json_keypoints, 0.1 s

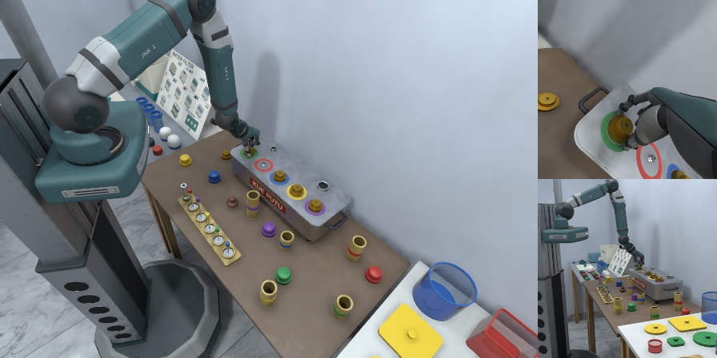R 459 289 142, 0 0 -100, 83 56 0, 13, tips -4 28 125, 36 67 125, 7 44 69. Camera 330 -589 900, 17 68 -72, 98 -18 6
{"arm": {"points": [459.3, 289.6, 262.2, 445.9, 280.1, 142.2, 473.0, 298.6, 142.2], "thumb": [-4.5, 27.8, 124.6], "index": [35.8, 67.1, 125.4], "middle": [6.6, 44.1, 69.0]}}

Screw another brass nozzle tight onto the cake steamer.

{"arm": {"points": [459.3, 289.6, 262.0, 451.3, 283.7, 142.0, 467.8, 294.9, 142.0], "thumb": [10.1, 37.1, 124.1], "index": [26.2, 54.2, 121.5], "middle": [6.6, 44.2, 69.1]}}
